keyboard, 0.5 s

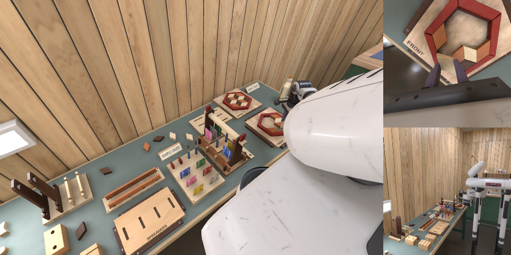R 487 725 718, 0 100 -1, -10 0 100, 33. Base. Camera 809, -3 72 69, 100 4 0

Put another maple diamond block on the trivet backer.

> d1 f10 s2 x10
